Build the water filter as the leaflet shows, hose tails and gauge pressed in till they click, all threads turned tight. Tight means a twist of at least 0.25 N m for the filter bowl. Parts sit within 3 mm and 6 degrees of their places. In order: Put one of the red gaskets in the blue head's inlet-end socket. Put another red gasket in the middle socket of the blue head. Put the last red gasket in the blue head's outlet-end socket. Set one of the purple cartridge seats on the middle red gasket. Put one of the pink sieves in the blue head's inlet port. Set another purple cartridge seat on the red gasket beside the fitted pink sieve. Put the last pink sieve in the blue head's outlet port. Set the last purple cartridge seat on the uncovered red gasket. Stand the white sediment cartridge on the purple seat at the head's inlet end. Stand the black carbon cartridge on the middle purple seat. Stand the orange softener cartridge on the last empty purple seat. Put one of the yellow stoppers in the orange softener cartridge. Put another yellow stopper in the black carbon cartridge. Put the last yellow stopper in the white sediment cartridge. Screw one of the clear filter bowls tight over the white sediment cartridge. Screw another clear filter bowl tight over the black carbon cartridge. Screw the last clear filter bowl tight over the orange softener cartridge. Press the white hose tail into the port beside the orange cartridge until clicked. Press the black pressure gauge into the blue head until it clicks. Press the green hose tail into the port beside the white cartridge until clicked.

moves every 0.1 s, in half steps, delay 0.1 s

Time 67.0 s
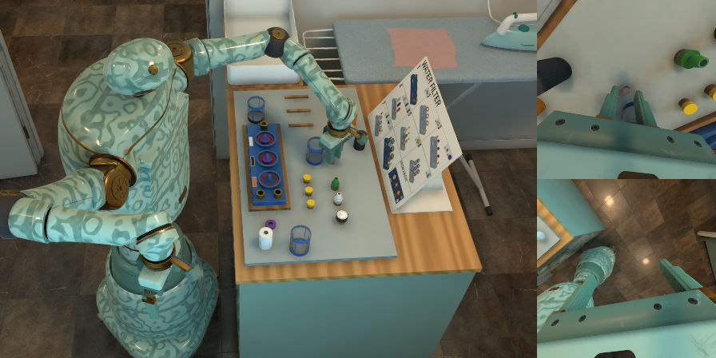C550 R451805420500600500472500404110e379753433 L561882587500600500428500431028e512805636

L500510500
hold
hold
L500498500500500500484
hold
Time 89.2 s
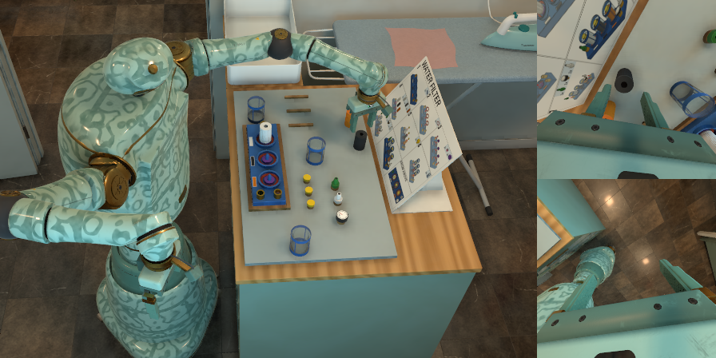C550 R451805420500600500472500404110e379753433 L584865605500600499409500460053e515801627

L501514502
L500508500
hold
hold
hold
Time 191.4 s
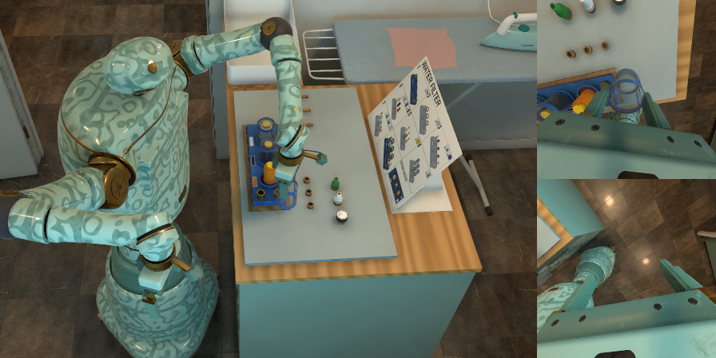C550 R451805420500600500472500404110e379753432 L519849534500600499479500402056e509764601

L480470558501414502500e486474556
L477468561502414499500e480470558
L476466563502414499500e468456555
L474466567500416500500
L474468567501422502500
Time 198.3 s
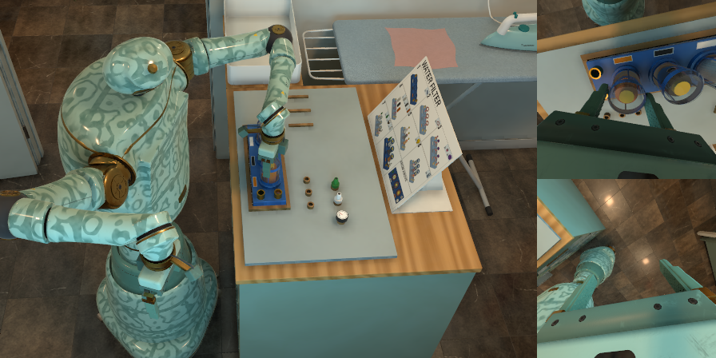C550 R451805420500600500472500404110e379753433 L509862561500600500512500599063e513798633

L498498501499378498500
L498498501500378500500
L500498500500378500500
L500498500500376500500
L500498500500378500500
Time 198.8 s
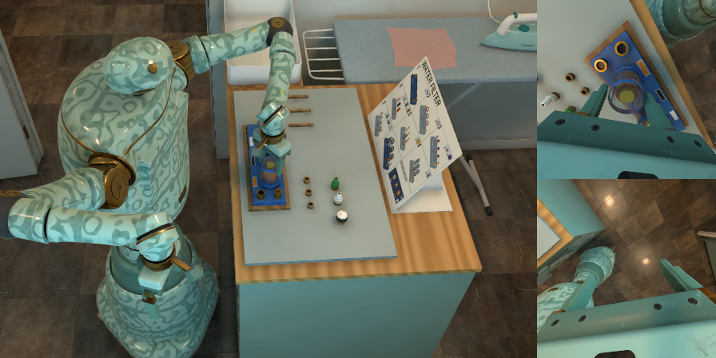C550 R451805420500600500472500404110e379753432 L509862561500600500416500554063e513791632

L500498500500378500500
L500498500500378500500
L498498501500378500500
L498498501500376500500e495462486
L501498502500378500500
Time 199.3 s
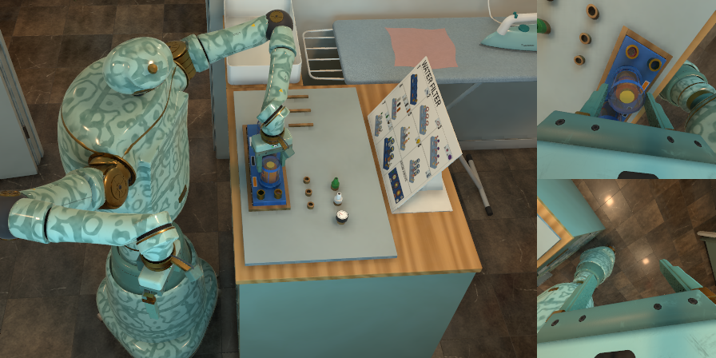C550 R451805420500600500472500404110e379753433 L509861561500600500415500448063e512782629

L500498500500378500500
L500498500500380500500
L498498501500384500500
L500498503500406500500
L500500503500432500500
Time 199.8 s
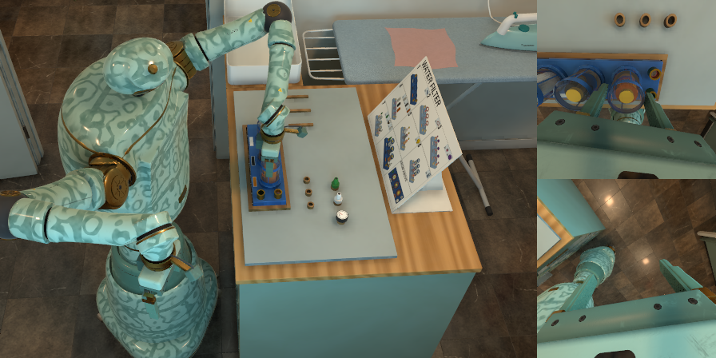C550 R451805420500600500472500404110e379753433 L510861561500600500502500400063e510774626

L500500500500464500500
L499498498500488500500
hold
hold
L500500500500500500489
hold
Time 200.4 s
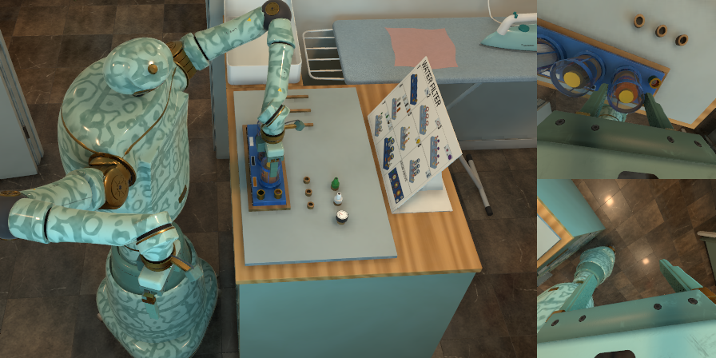C550 R451805420500600500472500404110e379753433 L509861561500600500518500402063e510772625

L500500500
hold
L500500500500508500495
L500500500500550500500
L500500500500596500500
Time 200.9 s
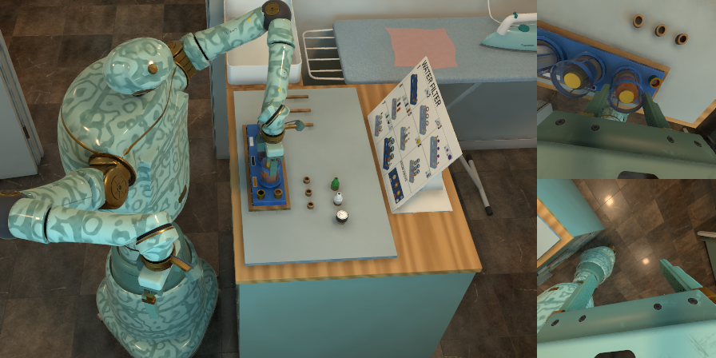C550 R450805420500600500472500404110e379753433 L509861561500600500504500400056e510774626

L500500500500618500500
L500500500500622500500
L498500501500622500500
L500502503501622502500
L500502503501622502500
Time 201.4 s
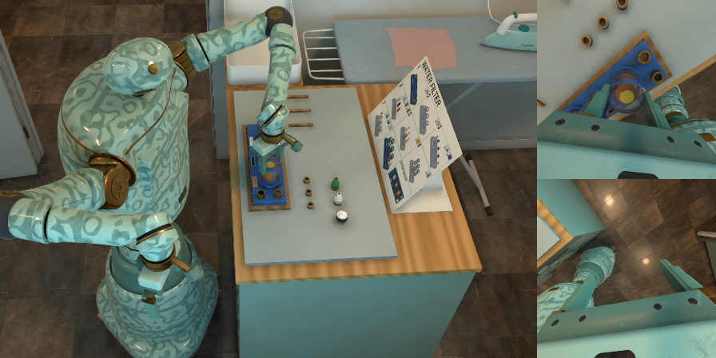C550 R451805420500600500472500404110e379753433 L509861561500600500413500451056e512782629

L500502503501622502500
L501502502501622502500
L501502502501622502500
L501502502501622502500
L501502502501622502500
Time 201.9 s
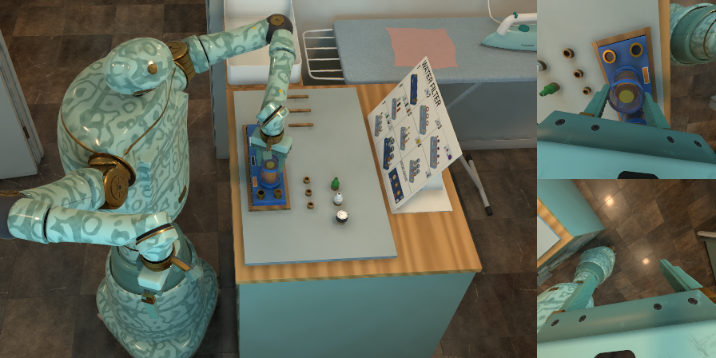C550 R450805420500600500472500404110e379753433 L509861561501600500418501557056e513791632

L501502502501622502500
L501502502501622502500
L501502502501622502500
L503502500501622502500
L503502500501622502500
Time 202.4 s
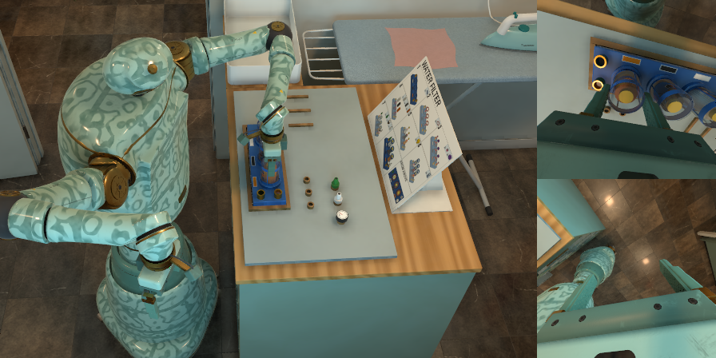C550 R450805420500600500472500404110e379753433 L509861561500600499515501599056e513799633

L503502500501622502500
L503502500501622502500
L502502499500618500500
L502502499500596500500
L502502499500568500510
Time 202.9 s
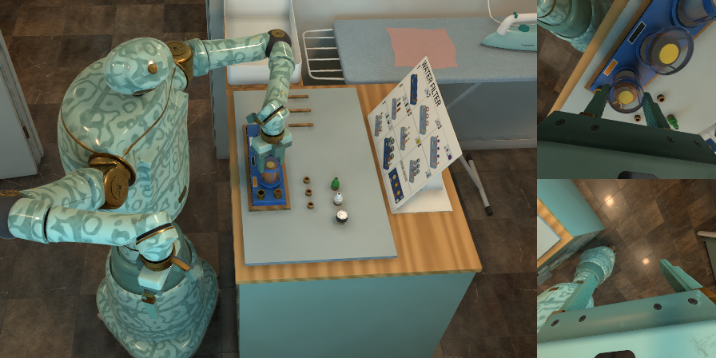C550 R450805420500600500472500404110e379753433 L509861561500600500593500537056e512806634

L502502499500536500507
hold
L499500498500502500500
L497498500500492500500
L498498501500450500500
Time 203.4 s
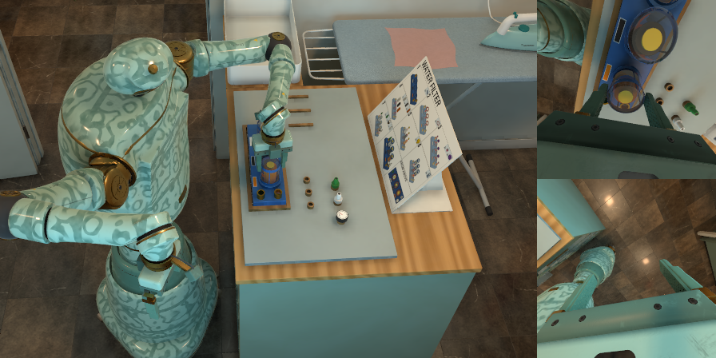C550 R451805420500600500472500404110e379753433 L510862561500600500597500523063e512807633

L500500500500404500500
L500500500502382499500
L500498500502380499500
L500498500499378498500
L498498501499378498500
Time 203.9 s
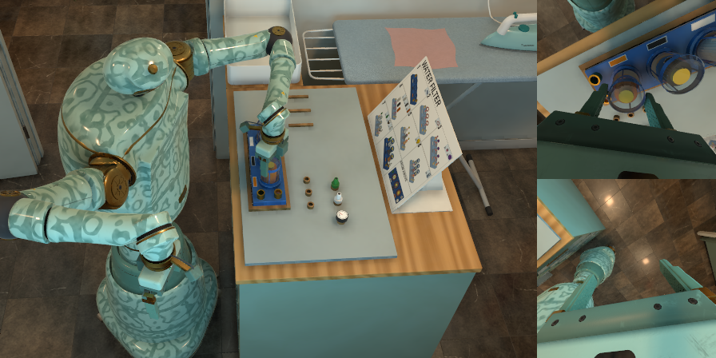C550 R451805420500600500472500404110e379753433 L510862561500600500533500594063e513800633

L498498501500378500500
L500498500500378500500
L500498500502378499500
L500498500502376499500
L500498500500378500500
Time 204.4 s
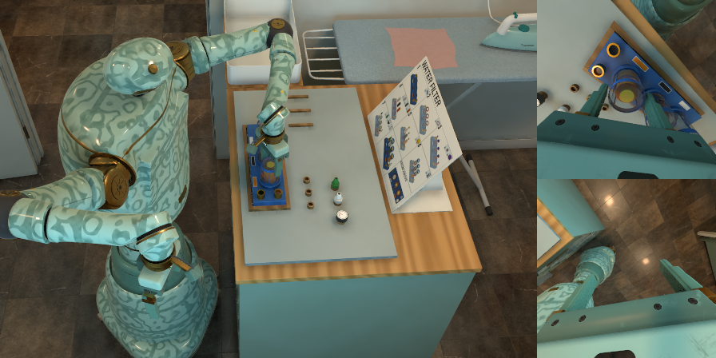C550 R451805420500600500472500404110e379753433 L510862561500600500430500571063e513792632

L500498500500378500500
L498498501500378500500
L498498501500376500500
L500498500500378500500
L500498500500380500500
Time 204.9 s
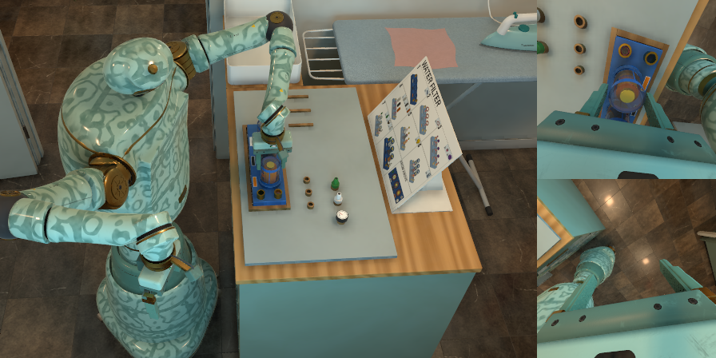C550 R451805420500600500472500404110e379753433 L510861561500600500405500468063e512784630

L500498500502378499500
L498498501502378499500
L498498501499378498500
L500498500499382498500
L500498500500404500500
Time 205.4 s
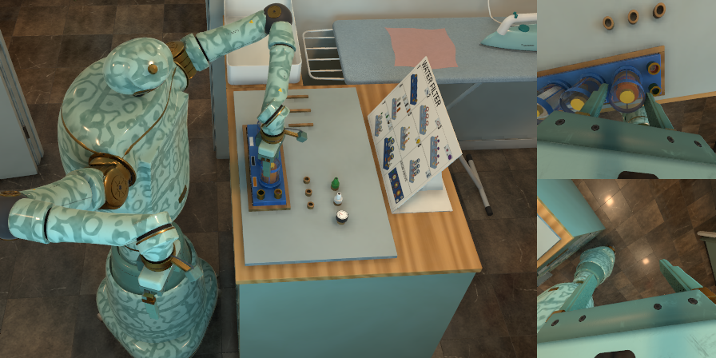C550 R451805420500600500472500404110e379753433 L510861561500600500487500401063e511776627

L500500500500434500500
L500500500500464500500
L498500501
hold
hold
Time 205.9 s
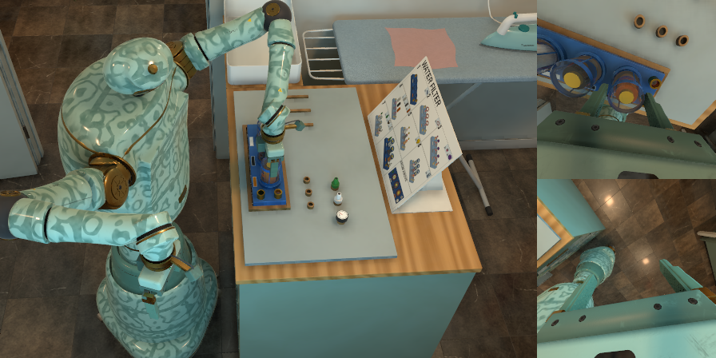C550 R451805420500600500472500404110e379753433 L510861561500600500518500402063e510773625

L500498500500500500489
hold
hold
hold
L498500501500508500500
L498500501500550500495
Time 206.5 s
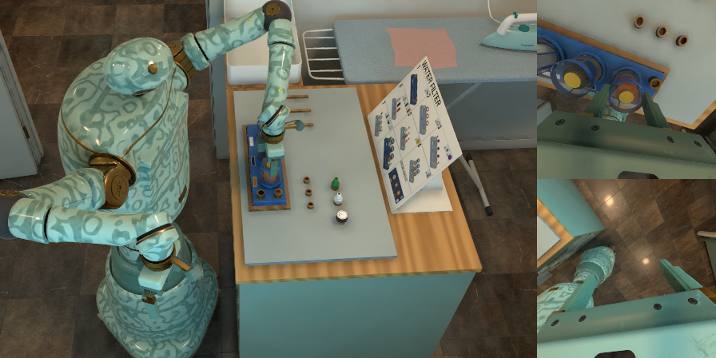C550 R451805420500600500472500404110e379753433 L510861561500600500518500402056e510773625

L498500501500596500500
L498500501498616501500
L498500501498622501500
L498500501500624500500
L498500501501622502500
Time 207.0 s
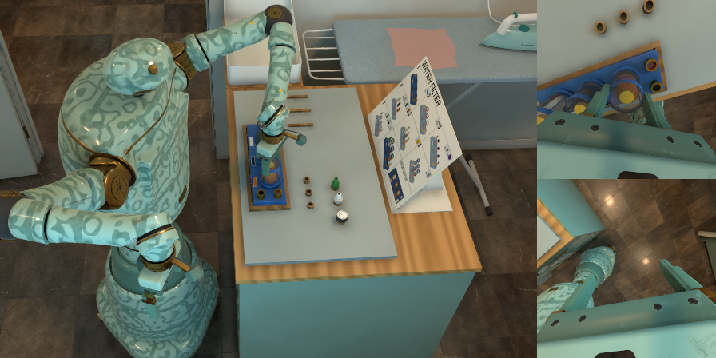C550 R451805420500600500472500404110e379753433 L510861561501600500434501425056e512781629

L500500503501622502500
L500500503500622503500
L500500503500624503500
L500500503500622503500
L501500504501624502500
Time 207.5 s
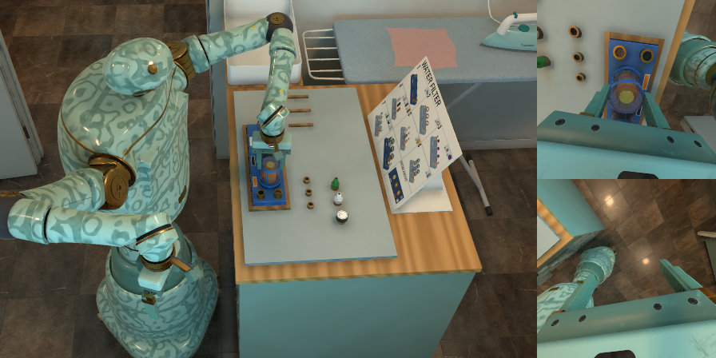C550 R450805420500600500472500404110e379753433 L509861561501600500404501527056e513790631

L502502503501622502500
L502502503501620502500
L502502503501622502500
L501502502501622502500
L503502500501622502500
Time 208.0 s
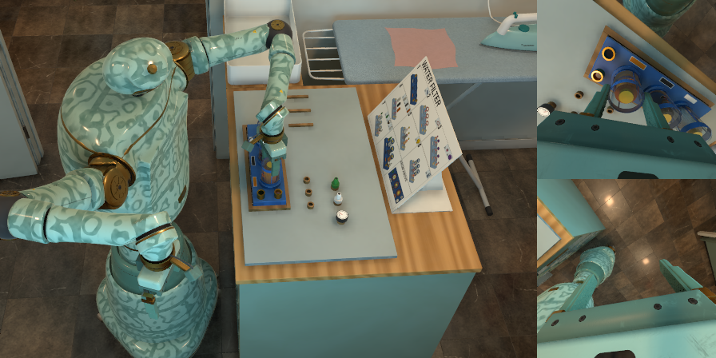C550 R450805420500600500472500404110e379753433 L509861561500600499481501598056e513798633

L503502500501624502500
L503502500500622500500
L503502500500622500500
L502502499500618500500
L503502498500598500500
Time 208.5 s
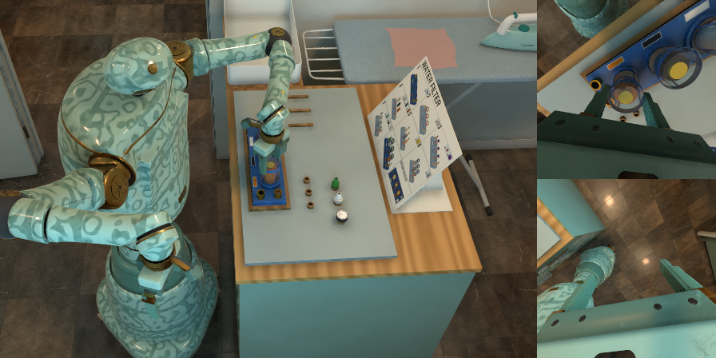C550 R450805420500600500472500404110e379753433 L509862561500600500580500560056e512805634

L502502499500568500510
L502502499500536500508
L500500497500504500500
L500498500500452500500
L498498501500406500500
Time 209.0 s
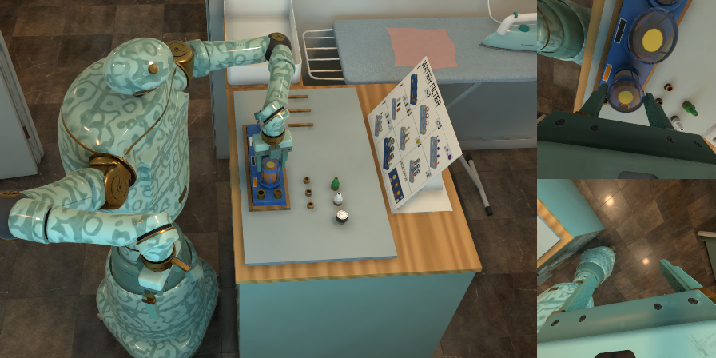C550 R451805420500600500472500404110e379753433 L510862561500600500596500527064e512806633

L498498501499382498500
L500498500499378498500
L500498500500378500500
L500498500500378500500
L499498498502378499500e503462493
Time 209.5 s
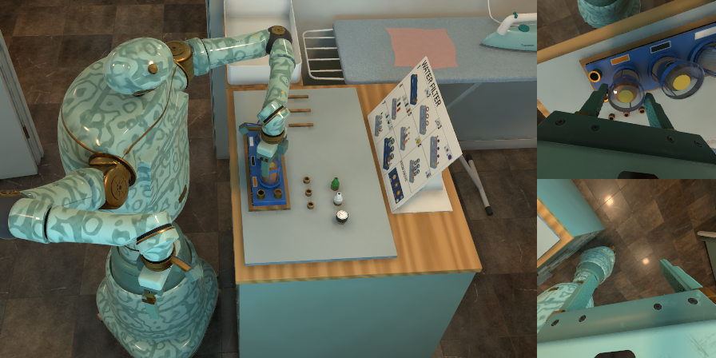C550 R451805420500600500472500404110e379753433 L510862561500600499523501597064e513799633

L497500500502378499500
L498498501500378500500
L500498500500378500500
L500498500500378500500
L500498500500378500500
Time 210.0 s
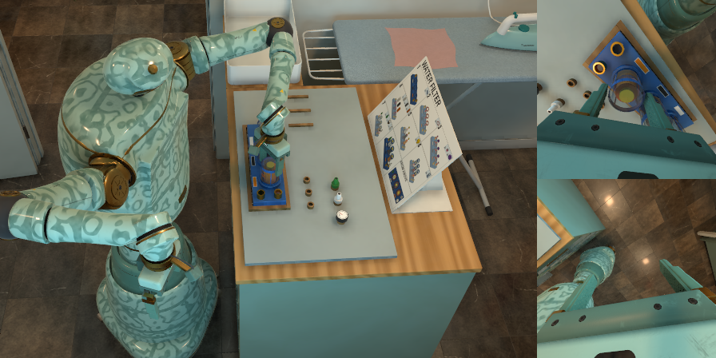C550 R451805420500600500472500404110e379753433 L509862561500600500422500563064e513790631

L500498500500378500500
L498498501500376500500
L498498501500378500500
L500498500502378499500
L500498500502378499500
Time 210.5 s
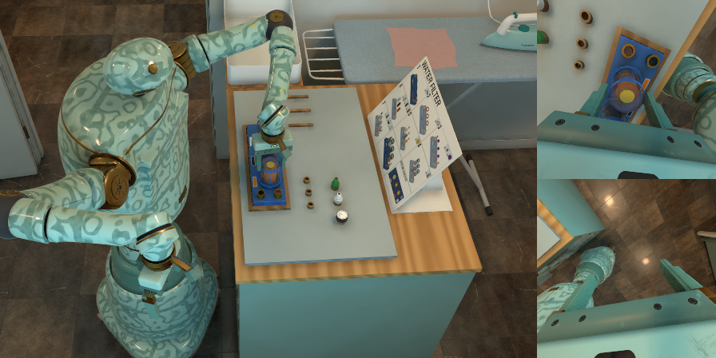C550 R451805420500600500472500404110e379753433 L509861561500600500409500458064e512782629

L500498500500378500500
L500498500499378498500
L500500500499382498500
L498500501500406500500
L498498501500432500500
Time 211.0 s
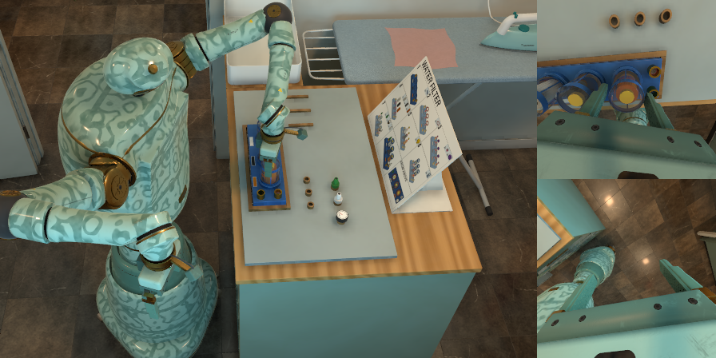C550 R451805420500600500472500404110e379753433 L510861561500600500495500400064e510774626

L500498500500462500500
hold
hold
L498498501500500500488
hold
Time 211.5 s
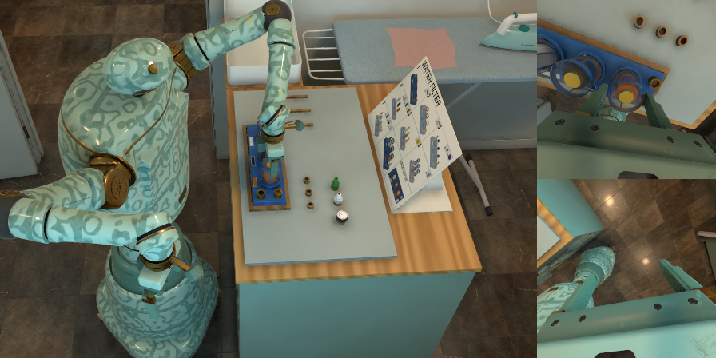C550 R451805420500600500472500404110e379753433 L510861561500600500518500402064e510773625

hold
hold
L500500500500510500500
L500500500500548500500
L500500500500590500500
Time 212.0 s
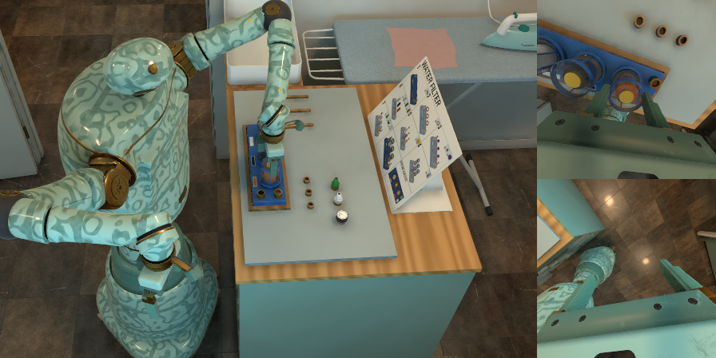C550 R451805420500600500472500404110e379753433 L510861561500600500512500401056e510774625

L498500501500612500500
L498500501498616501500
L498500501500618503500
L498500501500616503500
L500500503498616501500
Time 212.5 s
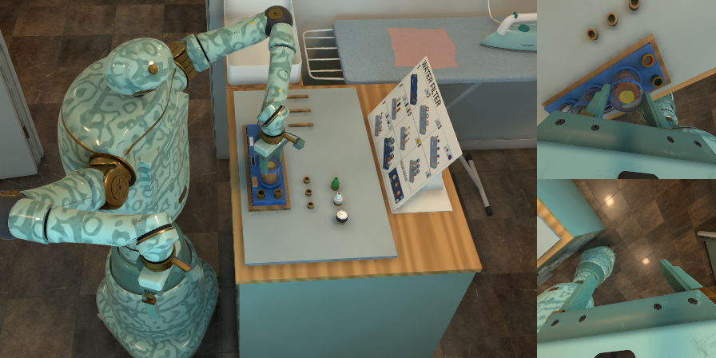C550 R450805420500600500472500404110e379753433 L509861561500600500422501438056e512782629

L500500503498616501500
L500500503501616502500
L500500503501616502500
L501500502501616502500
L501500502501618502500
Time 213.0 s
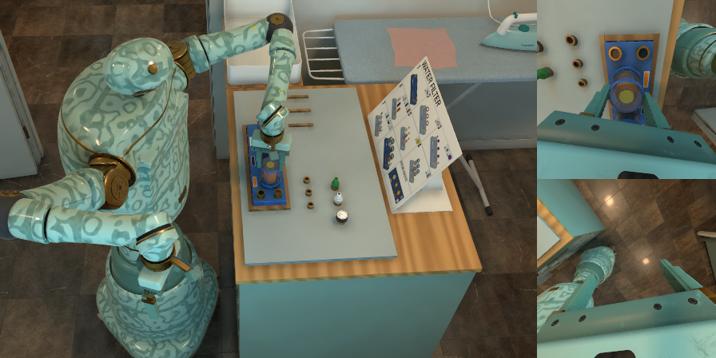C550 R450805420500600500472500404110e379753433 L509861561501600500408501538056e513790631

L501502502501616502500
L501502502501616502500
L501502502501616502500
L503502500501616502500
L503502500501616502500
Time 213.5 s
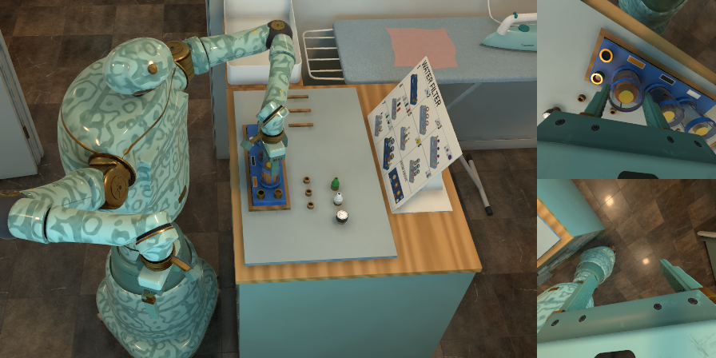C550 R450805420500600500472500404110e379753433 L509861561500600499489501599056e513798633

L503502500500614500500
L503502500500598500500
L503502500500580500500
L502502499500560500500
L502502499500542500500
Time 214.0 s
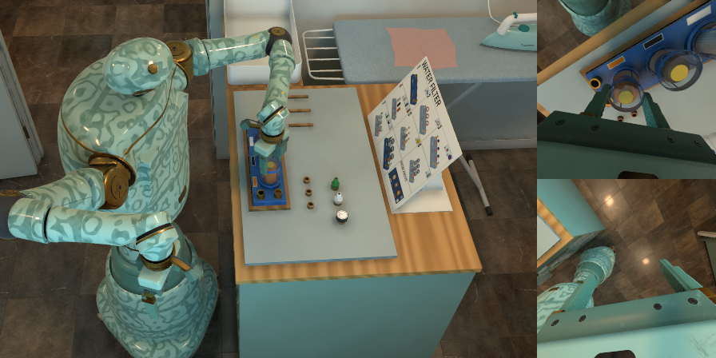C550 R450805420500600500472500404110e379753433 L509862561500600500570500572056e513803633

L502502499500524500500
hold
hold
L500500500500500500500
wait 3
L500500500500500500510
L500500500500500500508
hold
hold
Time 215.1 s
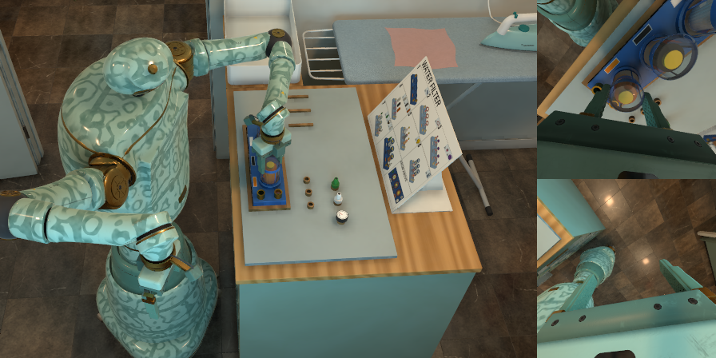C550 R450805420500600500472500404110e379753433 L509862561500600500579500561056e513804634

hold
hold
hold
hold
L500478500
L503458498
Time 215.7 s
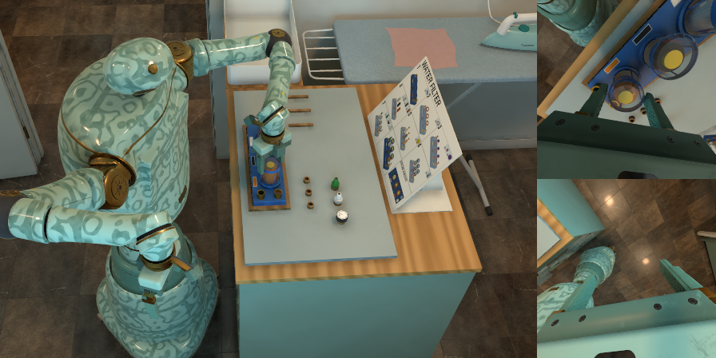C550 R451805420500600500472500404110e379753433 L509860561500600500579500561064e513803633

L509450496500486500500
L521458492500468500475
L542480487500448500500
L560504484500432500500
L566514483499420498500
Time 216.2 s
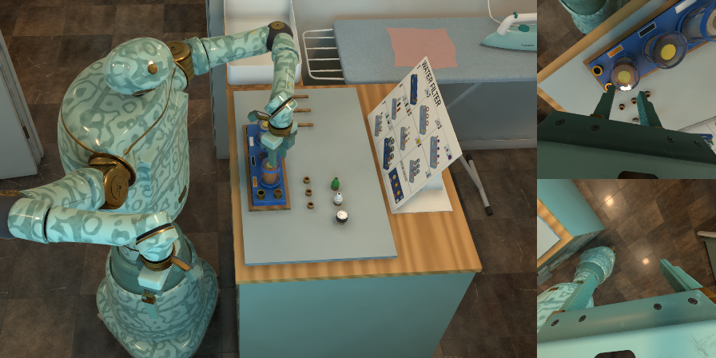C550 R450805420500600500472500404110e379753433 L518853558499600500553500585039e514796631

L566516483500414497500
L559516483500414497500
L557516484499414498500
L557514484499412498500
L556514485500412497500
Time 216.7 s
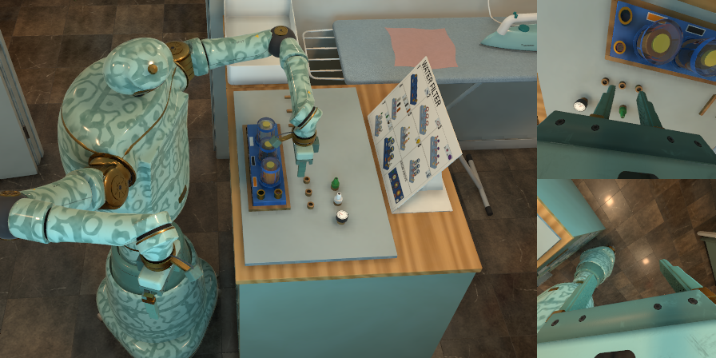C550 R451805420500600500472500404110e379753433 L534857554500600500477500597039e516795624

L556514485502414499500
L556514485499414498500
L557514484499414498500
L560516484500412497500
L565516481500412497500e505496445
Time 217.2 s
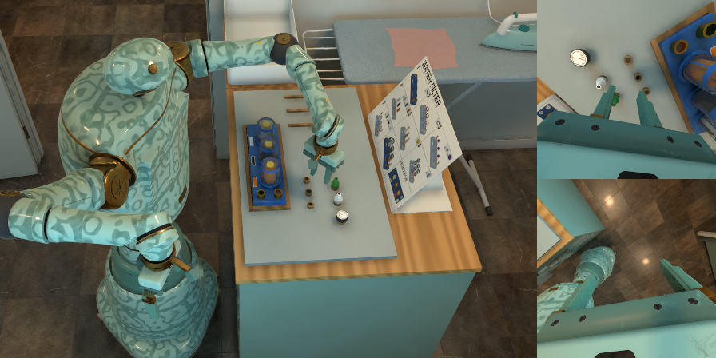C550 R451805420500600500472500404110e379753433 L549861549500600500414500551039e517794613

L565520481500416497500
L554528484499430498500
L537538491500446500500
L521534495499468498500
L506526498499486498500
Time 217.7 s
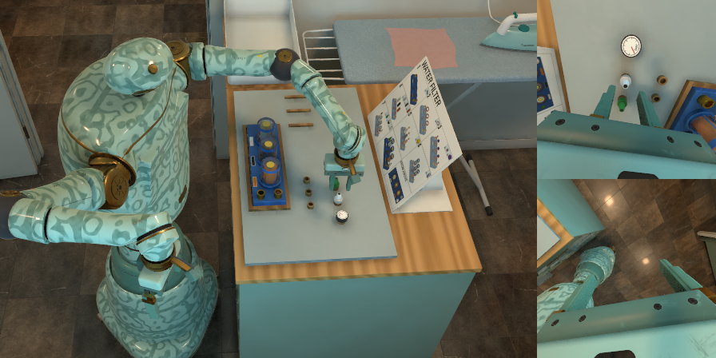C550 R451805420500600500472500404110e379753433 L562869546499600500400499497039e518798601

L498516501
L498508501502498499500
hold
L500500500500500500500
hold
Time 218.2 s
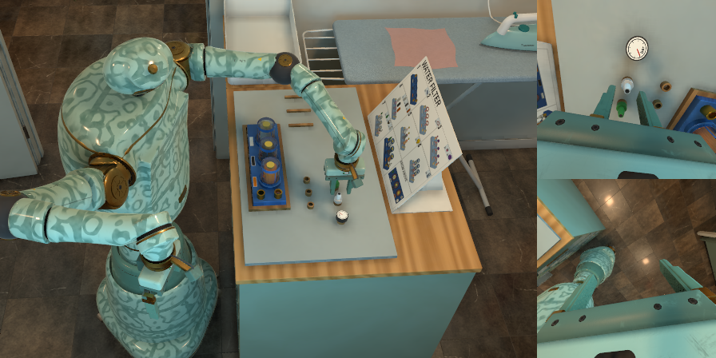C550 R451805420500600500472500404110e379753433 L562871545500600500400500494039e518799601

L498498501
hold
hold
hold
L498512501
L496526501
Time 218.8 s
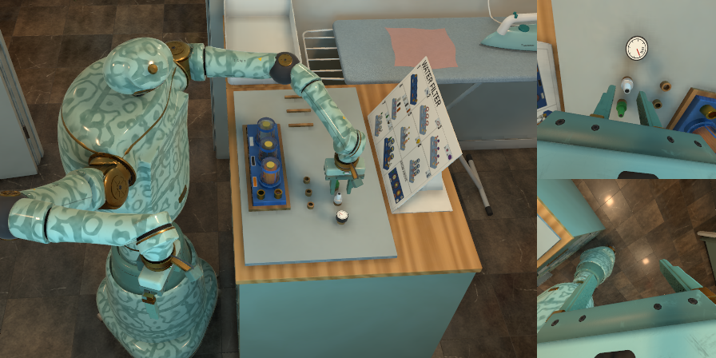C550 R451805420500600500472500404110e379753433 L562872546500600500400500494039e518800601

L496534501
L498534501
L498530501
L498522501
L500514500
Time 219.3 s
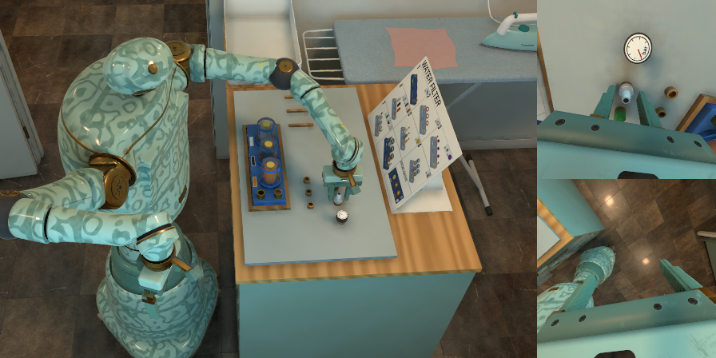C550 R451805420500600500472500404110e379753433 L561880546500600500400500494039e518805600

L500506500
hold
hold
L498500501500500500474
hold
hold
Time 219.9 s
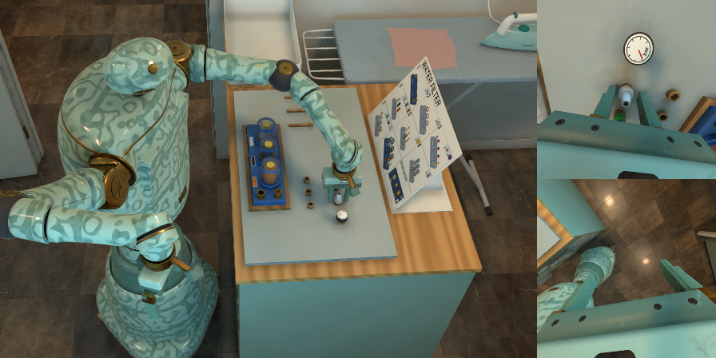C550 R451805420500600500472500404110e379753433 L561881546500600500400500494025e518805600

hold
hold
hold
L500480500
L496462501e501470509
L481452501
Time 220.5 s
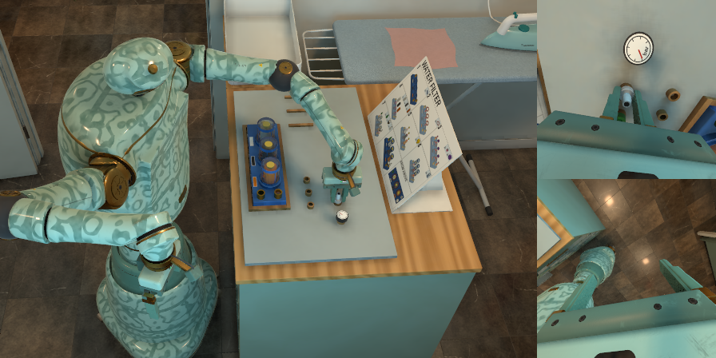C550 R451805420500600500472500404110e379753433 L561879546500600500400500494022e518803601

L461454501
L431460500
L407466500
L390468500
L382466500e490448534
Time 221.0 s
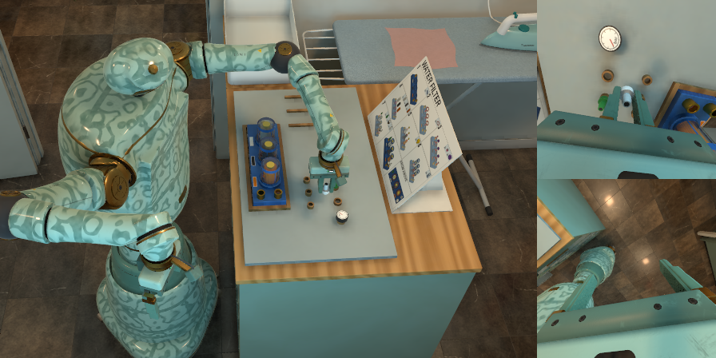C550 R451805420500600500472500404110e379753433 L545868546501600500400501494022e517791611

L385468500500500503500
L398472501
L415482501
L437494501
L461514501
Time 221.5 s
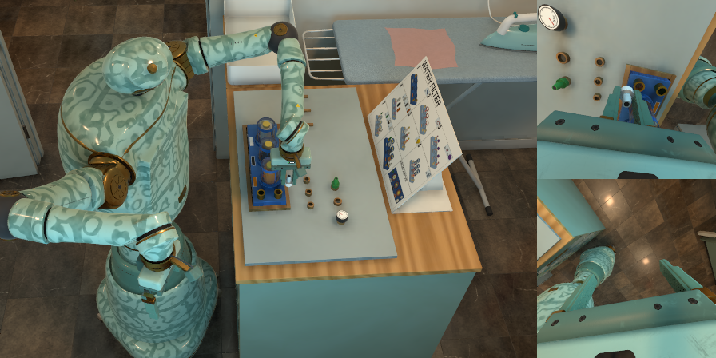C550 R450805420500600500472500404110e379753432 L519862546500600500400500494022e515782615

L480530499
L492530499
L497520500
L498510501
L498506501499500498500
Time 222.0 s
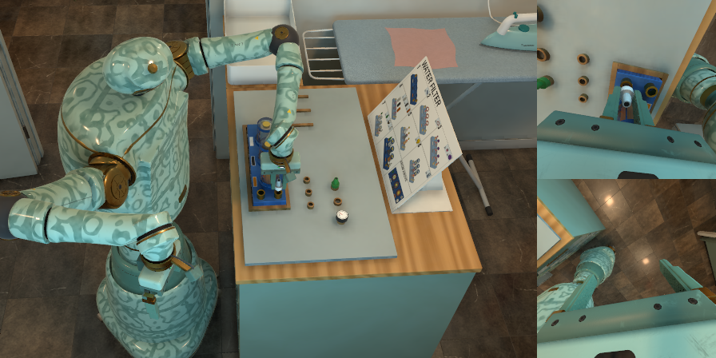C550 R451805420500600500472500404110e379753432 L515868546500600500400500494022e516786613

hold
L500500500
hold
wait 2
L500502500
L500506500
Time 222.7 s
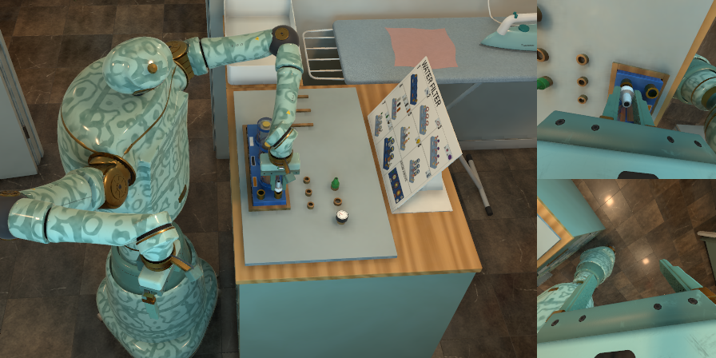C550 R451805420500600500472500404110e379753432 L515868546500600500400500494022e516786614

L502510499
L500510500
L500510500
L498512501
L498512501
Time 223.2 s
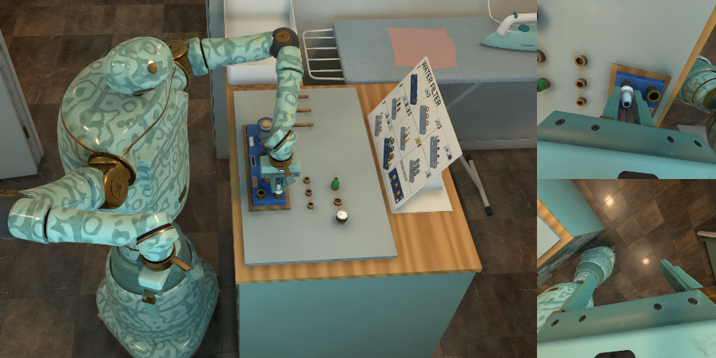C550 R450805420500600500472500404110e379753432 L515871546500600500400500494022e517788613

L500512500
L500500500
hold
hold
hold
